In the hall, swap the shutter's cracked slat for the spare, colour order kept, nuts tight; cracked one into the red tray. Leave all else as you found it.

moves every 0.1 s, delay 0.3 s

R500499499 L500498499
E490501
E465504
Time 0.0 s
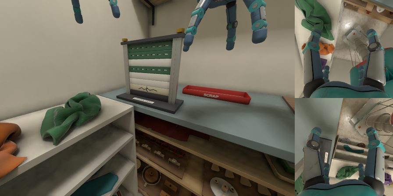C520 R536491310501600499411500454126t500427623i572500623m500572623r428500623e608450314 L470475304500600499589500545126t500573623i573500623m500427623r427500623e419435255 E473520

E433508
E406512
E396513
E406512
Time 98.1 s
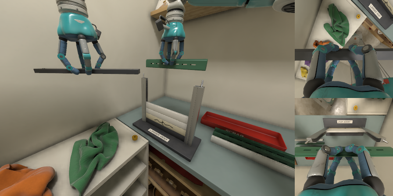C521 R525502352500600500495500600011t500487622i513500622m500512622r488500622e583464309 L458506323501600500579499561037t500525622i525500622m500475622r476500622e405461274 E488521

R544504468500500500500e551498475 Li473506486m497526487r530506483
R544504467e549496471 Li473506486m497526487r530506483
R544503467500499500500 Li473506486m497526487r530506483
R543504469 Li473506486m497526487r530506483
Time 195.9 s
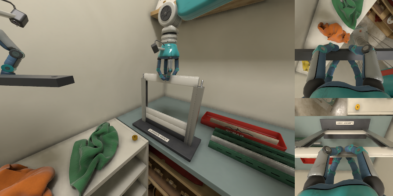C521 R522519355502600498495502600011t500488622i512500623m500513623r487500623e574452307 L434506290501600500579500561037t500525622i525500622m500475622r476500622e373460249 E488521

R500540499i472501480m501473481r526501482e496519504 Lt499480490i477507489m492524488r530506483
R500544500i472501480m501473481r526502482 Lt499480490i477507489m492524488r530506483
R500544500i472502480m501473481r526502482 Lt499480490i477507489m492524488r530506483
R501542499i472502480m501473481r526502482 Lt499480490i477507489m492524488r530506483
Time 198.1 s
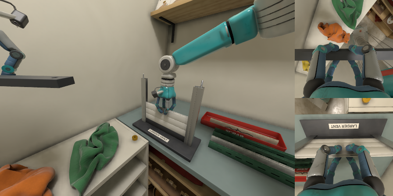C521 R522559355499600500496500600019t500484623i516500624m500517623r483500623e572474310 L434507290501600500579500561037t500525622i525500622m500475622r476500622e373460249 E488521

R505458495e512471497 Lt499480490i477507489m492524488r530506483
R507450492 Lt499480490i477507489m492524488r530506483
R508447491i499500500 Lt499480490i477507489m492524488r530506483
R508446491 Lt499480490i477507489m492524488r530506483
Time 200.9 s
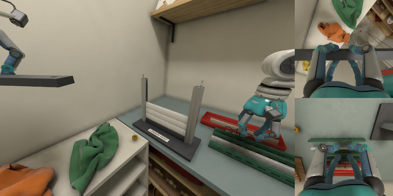C521 R588559313499600500494500600028t500479623i521500623m500521623r479500623e632457278 L434506290501600500579500561037t500525622i525500622m500475622r476500622e373460249 E488521

R505523497 Lt499480490i477507489m492524488r530506483
R502512498e497506505 Lt499480490i477507489m492524488r530506483
Re496501504 Lt499480490i477507489m492524488r530506483
Lt499480490i477507489m492524488r530506483
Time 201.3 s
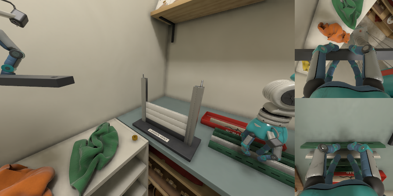C521 R593577311500600499494501600028t500479623i521500623m500521623r479500623e631466282 L434506290501600500579500561037t500525622i525500622m500475622r476500622e373460249 E488521

Lt499480490i477507489m492524488r530506483
R500498500 Lt499480490i477507489m492524488r530506483
Lt499480490i477507489m492524488r530506483
Lt499480490i477507489m492524488r530506483
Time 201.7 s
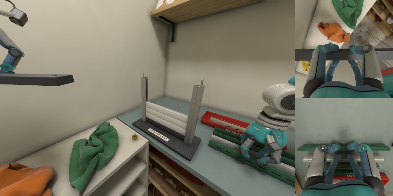C521 R594578311500600499494501600028t500479623i521500623m500521623r479500623e630466283 L434506290501600500579500561037t500525622i525500622m500475622r476500622e374460249 E488521

R502502500 Lt499480490i477507489m492524488r530506483
R504505501501499500500 Lt499480490i477507489m492524488r530506483
R503508500 Lt499480490i477507489m492524488r530506483
R502510500t500502500i498500500m500498500r502500500 Lt499480490i477507489m492524488r530506483
R501510500t500505500i495500500m500495500r504500500 Lt499480490i477507489m492524488r530506483
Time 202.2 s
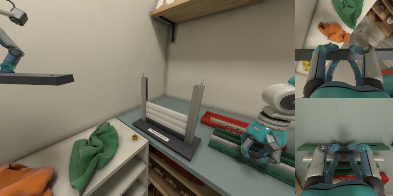C521 R594579311500600499494501600028t500479623i521500623m500521623r479500623e630467284 L434506290501600500579500561037t500525622i525500622m500475622r476500622e374460249 E488521

R500508500 Lt499480490i477507489m492524488r530506483
R500505499t500505500i495500500m500495500r504500500 Lt499480490i477507489m492524488r530506483
Rt500505500i495500500m500495500r504500500 Lt499480490i477507489m492524488r530506483
Ri495500500m500495500r504500500 Lt499480490i477507489m492524488r530506483
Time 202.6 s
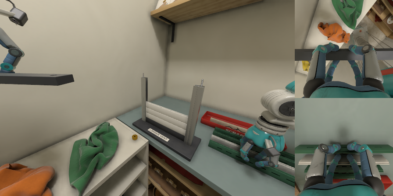C521 R595584312500600500493500600023t500482623i518500623m500519623r481500623e629470285 L434506290501600500579500561037t500525622i525500622m500475622r476500622e373460249 E488521

Rt500499500i495500500m500499500r505500500 Lt499480490i477507489m492524488r530506483
Rt500503498i495500497m500495497r504500498 Lt499480490i477507489m492524488r530506483
Rt500511494i485500491m500484491r515500492 Lt499480490i477507489m492524488r530506483
Rt500519489i476500483m500475483r523500484 Lt499480490i477507489m492524488r530506483
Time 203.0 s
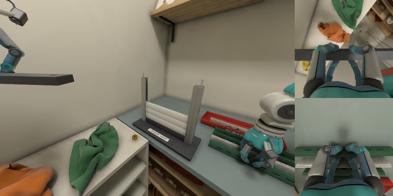C521 R595585311500600500493500600016t500486624i515500624m500515624r484500623e628471286 L434506290501600500579500561037t500525622i525500622m500475622r476500622e373460249 E488521

R500492499t500520488i473500481m500472481r526500482 Lt499480490i477507489m492524488r530507483
R500483499t500518489m500474482 Lt499480490i477507489m492524488r530507483
R500470500 Lt499480490i477507489m492524488r530507483
R499459499 Lt499480490i477507489m492524488r530507483
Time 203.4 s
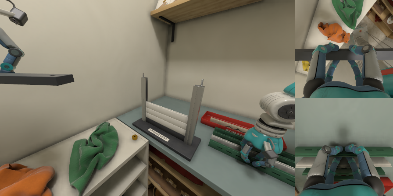C521 R595585311500600500493500600012t500487622i513500622m500513622r487500622e628471286 L434506290501600500579500561037t500525622i525500622m500475622r476500622e373460249 E488521

R497451499499500500500e510473482 Lt499480490i477507489m492524488r530507483
R494448499e508474482 Lt499480490i477507489m492524488r530507483
R491448500e506477483 Lt499480490i477507489m492524488r530507483
R490448500 Lt499480490i477507489m492524488r530507483
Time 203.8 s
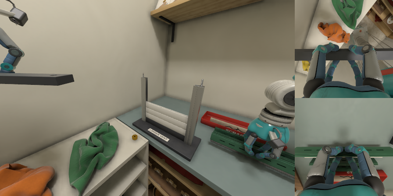C521 R595573312500600500493500600011t500488622i512500622m500513622r487500622e632464280 L434506290501600500579500561037t500525622i525500622m500475622r476500622e373460249 E488521

R490447501499501499500 Lt499480490i477507489m492524488r530507483
R490447500 Lt499480490i477507489m492524488r530507483
R489448500 Lt499480490i477507489m492524488r530507483
R490448501499500500500 Lt499480490i477507489m492524488r530507483
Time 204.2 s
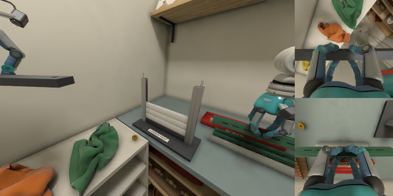C521 R591551312500600500493500600011t500488622i512500622m500513622r487500622e635454272 L434507290501600500579500561037t500525622i525500622m500475622r476500622e373460249 E488521

R489450502499500499500 Lt499480490i477507489m492524488r530507483
R487452503499501499500 Lt499480490i477507489m492524488r530507483
R483458507e489486509 Lt499480490i477507489m492524488r530507483
R479464511e485484514 Lt499480490i477507489m492524488r530507483
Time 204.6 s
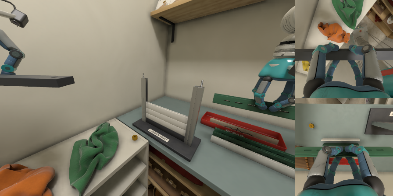C521 R586526313501600498494502600011t500488622i512500622m500513622r487500622e636448266 L434506290501600500579500561037t500525622i525500622m500475622r476500622e373460249 E488521

R474473514 Lt499480490i477507489m492524488r530507483
R469479518 Lt499480490i477507489m492523488r530507483
R465486523499500500500 Lt499480490i477507489m492523489r530507483
R461492526 Lt499480490i477507489m492523489r530507483
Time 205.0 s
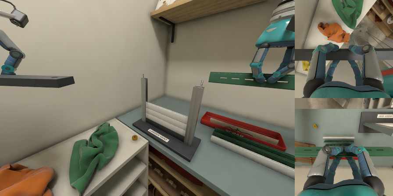C521 R580510316502600498495502600011t500488622i512500622m500513622r487500622e633443270 L434507290501600500579500561037t500525622i525500622m500475622r476500622e373460249 E488521

R458497528 Lt499480490i477507489m492524489r530507483
R458498529 Lt499480490i477507489m492524488r530507483
R458498529 Lt499480490i477507489m492524488r530507483
R458498529e455500525 Lt499480490i477507489m492524488r530507483
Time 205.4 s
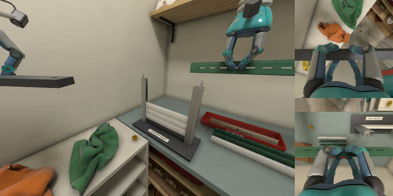C521 R564504326503600497495504600011t500488622i512500622m500513622r487500622e620439283 L434507290501600500579500561037t500525622i525500622m500475622r476500622e373460249 E488521

R457498529 Lt499480490i477507489m492524488r530507483
R457497529 Lt499480490i477507489m492524488r530507483
R460499527 Lt499480490i477507489m492524488r530507483
R464502525 Lt499480490i477507489m492524488r530507483
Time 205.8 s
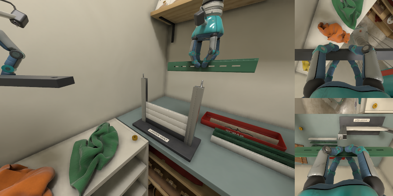C521 R545504339503600496495504600011t500488622i512500622m500513622r487500622e601439296 L434507290501600500579500561037t500525622i525500622m500475622r476500622e373460249 E488521

R473508519 Lt499480490i477507489m492524488r530507483
R484514511 Lt499480490i477507489m492524488r530507483
R493517505 Lt499480490i477507489m492524488r530507483
R498517501 Lt499480490i477507489m492524488r530507483
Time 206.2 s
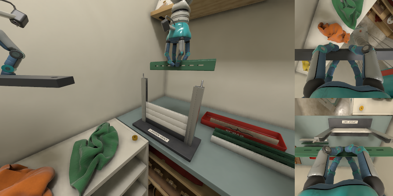C521 R527505351503600497495503600011t500488622i512500622m500513622r487500622e580443304 L434507290501600500579500561037t500525622i525500622m500475622r476500622e373460249 E488521

R500511499 Lt499480490i477507489m492524488r530507483
R500502499 Lt499480490i477507489m492524488r530507483
Lt499480490i477507489m492524488r530507483
Lt499480490i477507489m492524488r530507483
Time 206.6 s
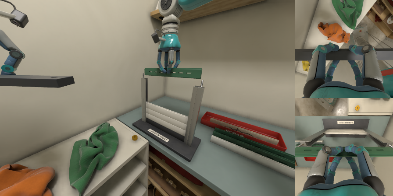C521 R522513355503600497495503600011t500488622i512500622m500513622r487500622e574449306 L434507290501600500579500561037t500525622i525500622m500475622r476500622e373460249 E488521

Lt499480490i477507489m492524488r530507483
Lt499480490i477507489m492524488r530507483
R501499499 Lt499480490i477507489m492524488r530507483
R501502499 Lt499480490i477507489m492524488r530507483
R500506499e498500500 Lt499480490i477507489m492524488r530507483
R499507500m501475483 Lt499480490i477507489m492524488r530507483
R498506501 Lt499480490i477507489m492524488r530507483
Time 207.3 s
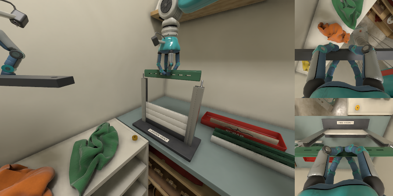C521 R522514355503600497495503600011t500488622i512500622m500513622r487500622e574450306 L434507290501600500579500561037t500525622i525500622m500475622r476500622e373460249 E488521

R499507500500500501500 Lt499480490i477507489m492524488r530507483
R500509499 Lt499480490i477507489m492524488r530507483
R501513498502500502500 Lt499480490i477507489m492524488r530507483
R502518498503500503500 Lt499480490i477507489m492524488r530507483
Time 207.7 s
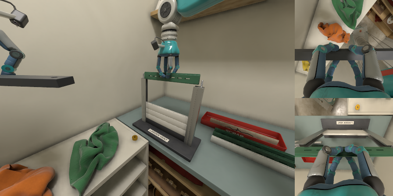C521 R522517355503600497495503600011t500488622i512500622m500513622r487500622e573450307 L434507290501600500579500561037t500525622i525500622m500475622r476500622e373460249 E488521

R502526498 Lt499480490i477507489m492524488r530507483
R501535499 Lt499480490i477507489m492523488r530507483
R500542499e495522505 Lt499480490i477507489m492523488r530507483
R500543500e493521504 Lt499480490i477507489m492524488r530507483
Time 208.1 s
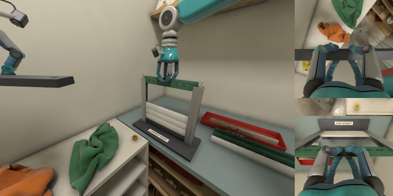C521 R522524355499600499495501600011t500488622i512500622m500513622r487500622e576453307 L434507290501600500579500561037t500525622i525500622m500475622r476500622e373460249 E488521

R500535499e495520503 Lt499480490i477507489m492523489r530507483
R501524499e496514502 Lt499480490i477507489m492523489r530507483
R500515499e498511501 Lt499480490i477507489m492523489r530507483
R500510500e498509501 Lt499480490i477507489m492523489r530507483
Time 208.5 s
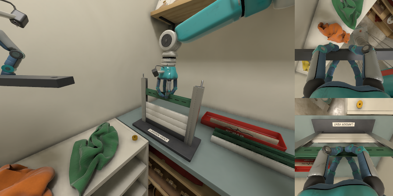C521 R522541355499600499494501600011t500488622i512500622m500513622r487500622e574462309 L434507290501600500579500561037t500525622i525500622m500475622r476500622e373460249 E488521

R501506499 Lt499480490i477507489m492523489r530507483
Rm501475484 Lt499480490i477507489m492523489r530507483
Rm501475484 Lt499480490i477507489m492523489r530507483
Rm501475484 Lt499480490i477507489m492523489r530507483
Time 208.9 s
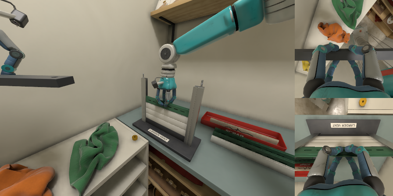C521 R522550355499600500494500600011t500488622i512500622m500513622r487500622e573467310 L434506290501600500579500561037t500525622i525500622m500475622r476500622e373460249 E488521

Rt500515491i477500485m501478487r521500487 Lt499480490i477507489m492523489r530507483
Rt500507497i490500495m501490495r510500495 Lt499480490i477507489m492523489r530507483
R500499499500501500500t500499500i501500500m500501500r499500500 Lt499480490i477507489m492523489r530507483
Rt500498500i502500500m500502500r498500500 Lt499480490i477507489m492523489r530507483
R500499499500500500500t500497500i503500500m500503500r497500500 Lt499480490i477507489m492523489r530507483
Rt500496500i504500500m500504500r496500500 Lt499480490i477507489m492523489r530507483
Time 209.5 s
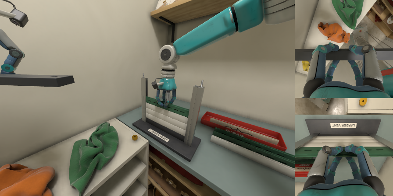C521 R522550355499600500494500600012t500487622i513500622m500513622r487500622e573467310 L434506290501600500579500561037t500525622i525500622m500475622r476500622e373460249 E488521

R501498499t500495500i506500500m500505500r495500500 Lt499480490i477507489m492523489r530507483
R501491499t500495500i506500500m500505500r494500500 Lt499480490i477507489m492523489r530507483
R500481499i504500501r497500501 Lt499480490i477507489m492523489r530507483
R502467497m500502501 Lt499480490i477507489m492523489r530507483
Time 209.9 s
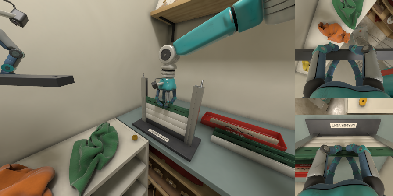C521 R522550355499600500495500600020t500483623i516500623m500517623r483500622e573467310 L434506290501600500579500561037t500525622i525500622m500475622r476500622e373460249 E488521

R505455494 Lt499480490i477507489m492523489r530507483
R507447492e514467493 Lt499480490i477507489m492523489r530507483
R509445491i499500500e514466491 Lt499480490i477507489m492523489r530507483
R512449489e518470489 Lt499480490i477507489m492523489r530507483
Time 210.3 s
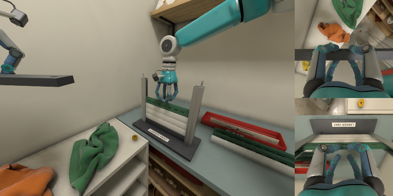C521 R523537354499600500495500600028t500479623i521500624m500521623r479500623e577460309 L434506290501600500579500561037t500525622i525500622m500475622r476500622e374460249 E488521

R516455487e521474488 Lt499480490i477507489m492523489r530507483
R524465483 Lt499480490i477507489m492523489r530507483
R531475478 Lt499480490i477507489m492523489r530507483
R538486473 Lt499480490i477507489m492523489r530507483
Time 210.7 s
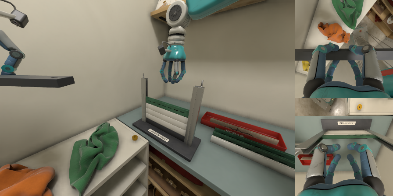C521 R528516350499600500495500600028t500479623i521500623m500521623r479500623e584446304 L434507290501600500579500561037t500525622i525500622m500475622r476500622e373460249 E488521

R544494471 Lt499480490i477507489m492523489r530507483
R546499470500499499500 Lt499480490i477507489m492523489r530507483
R545501471e541496473 Lt499480490i477507489m492523489r530507483
R543507474 Lt499480490i477507489m492523489r530507483
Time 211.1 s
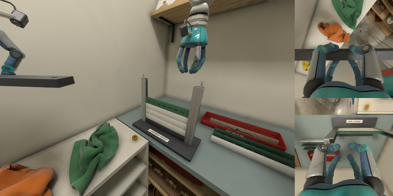C521 R542509341499600500495500600028t500479623i520500623m500521623r479500623e597441298 L434507290501600500579500561037t500525622i525500622m500475622r476500622e373460249 E488521

R539515477 Lt499480490i477507489m492523489r530507483
R536524483 Lt499480490i477507489m492523489r530507483
R533532487 Lt499480490i477507489m492523489r530507483
R529539490 Lt499480490i477507489m492523489r530507483
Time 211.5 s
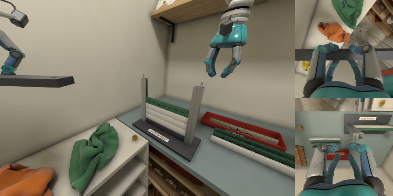C521 R563513328499600500494500600028t500479623i520500623m500521623r479500623e620441284 L434507290501600500579500561037t500525622i525500622m500475622r476500622e373460249 E488521

R528544492 Lt499480490i477507489m492523489r530507483
R528546494e509514496 Lt499480490i477507489m492523489r530507483
R527547494 Lt499480490i477507489m492523489r530507483
R526546494501501500500 Lt499480490i477507489m492523489r530507483
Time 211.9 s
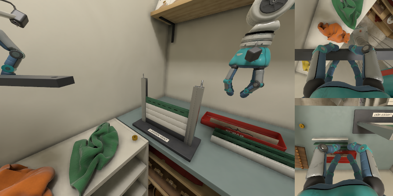C521 R577530324499600499494501600028t500479623i520500623m500521623r479500623e628449279 L434507290501600500579499561037t500525622i525500622m500475622r476500622e373460249 E488521

R527547494 Lt499480490i477507489m492523489r530507483
R528547494 Lt499480490i477507489m492523489r530507483
R527546494 Lt499480490i477507489m492523489r530507483
R524545494500500499500e498517508 Lt499480490i477507489m492523489r530507483
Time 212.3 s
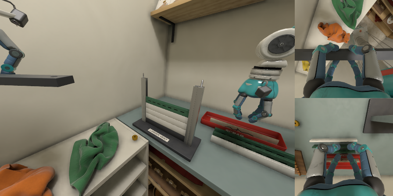C521 R587548322499600500495500600028t500479623i520500623m500521623r479500623e631453278 L434506290501600500579500561037t500525622i525500622m500475622r476500622e373460249 E488521

R520543495 Lt499480490i477507489m492523489r530507483
R514535497 Lt499480490i477507489m492523489r530507483
R507525498 Lt499480490i477507489m492523489r530507483
R502513499 Lt499480490i477507489m492523489r530507483
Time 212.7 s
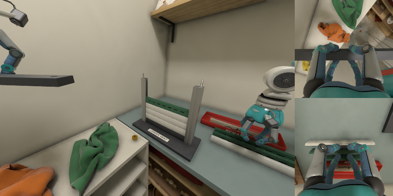C521 R598569319500600499495500600028t500479623i520500623m500521623r479500623e632461280 L434506290501600500579499561037t500525622i525500622m500475622r476500622e373460249 E488521

Lt499480490i477507489m492523489r530507483
Lt499480490i477507489m492523489r530507483
Lt499480490i477507489m492523489r530507483
R500498500 Lt499480490i477507489m492523489r530507483
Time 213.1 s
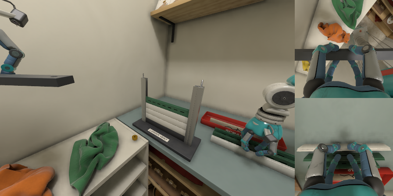C521 R601579319500600500495500600028t500479623i520500623m500521623r479500623e630468283 L434506290501600500579500561037t500525622i525500622m500475622r476500622e373460249 E488521

Lt499480490i477507489m492523489r530507483
Lt499480490i477507489m492523489r530507483
Lt499480490i477507489m492523489r530507483
R501500499 Lt499480490i477507489m492523489r530507483
R502504500500499500500 Lt499480490i477507489m492523489r530507483
R503507500 Lt499480490i477507489m492523489r530507483
R503509500 Lt499480490i477507489m492523489r530507483
R502510500t500504501i494500500m500494500r505500500 Lt499480490i477507489m492523489r530507483
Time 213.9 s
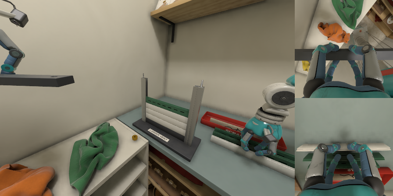C521 R601579319500600500495500600028t500479623i520500623m500521623r479500623e630468284 L434506290501600500579500561037t500525622i525500622m500475622r476500622e373460249 E488521

R500509499 Lt499480490i477507489m492523489r530507483
R500507499i494500500r505500500 Lt499480490i477507489m492523489r530507483
Rt500505500i494500500m500494500r505500500 Lt499480490i477507489m492523489r530507483
Rt500506500i494500500m500494500r505500500 Lt499480490i477507489m492523489r530507483
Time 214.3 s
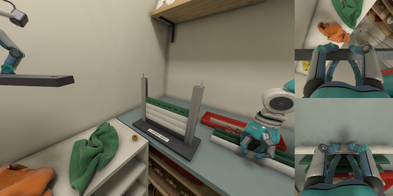C521 R601585319500600500494500600023t500482623i517500624m500518624r482500623e629471285 L434506290501600500579500561037t500525622i525500622m500475622r476500622e373460249 E488521

Rt500506500i499500500m500499500r506500500 Lt499480490i477507489m492523489r530507483
Rt500503498i493500497m500494497r505500498 Lt499480490i477507489m492523489r530507483
Rt500510493i482500489m500482489r516500490 Lt499480490i477507489m492523489r530507483
Rt500517488i472500481m500473481r525500482 Lt499480490i477507489m492523489r530507483
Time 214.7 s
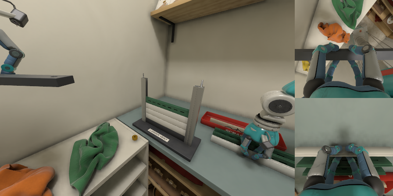C521 R602586319500600500494500600016t500485624i514500625m500515625r485500624e629472286 L434506290501600500579500561037t500525622i525500622m500475622r476500622e373460249 E488521

R500496500t500519488i471500479m500471480r528500480 Lt499480490i477507489m492523489r530507483
R500488499r526500482 Lt499480490i477507489m491523489r530507483
R500476499 Lt499480490i477507489m491523489r530507483
R500463499m500473481e508478488 Lt499480490i477507489m491523489r530507483
